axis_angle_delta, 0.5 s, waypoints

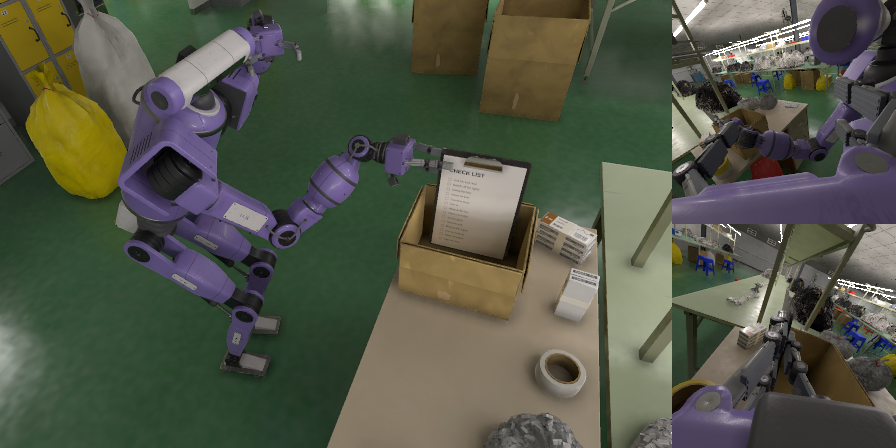R 769 21 282, 97 -26 0, -25 -95 17, 3. L 274 210 489, 41 -91 -7, -91 -41 4, 128. Camera 673 -983 1017, -16 70 -69, 99 15 -7

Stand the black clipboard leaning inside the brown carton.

right position: 0.0 0.2 -0.6; rotation: -0.72 -0.69 -0.08 0.5; gripper: 3.9
left position: 0.0 0.0 0.0
